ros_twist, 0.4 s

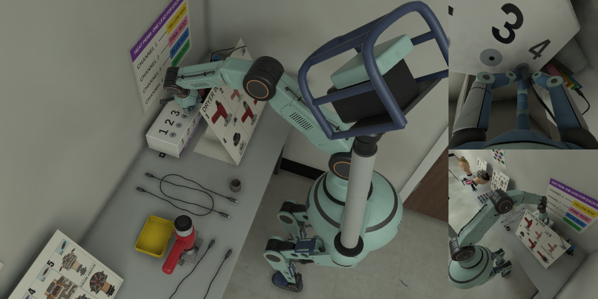R 595 -132 97, 0 -41 -91, 13 -90 41, 0, tips 0 -10 141, 2 8 141, -1 -1 141. Base. Camera 53 814 1276, 23 -54 -81, -92 -39 0

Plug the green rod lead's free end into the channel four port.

twist: {linear: {x: 0.000, y: 0.008, z: 0.036}, angular: {x: 0.00, y: 0.00, z: 0.00}}
gripper: {position: 0.011}
thumb: {thumb_x: 0.000, thumb_y: -0.055, thumb_z: 0.030}
index: {index_x: 0.054, index_y: 0.033, index_z: 0.052}
middle: {middle_x: -0.065, middle_y: 0.036, middle_z: 0.051}
cmd_vel: {linear: {x: 0.001, y: 0.000}, angular: {z: 0.000}}
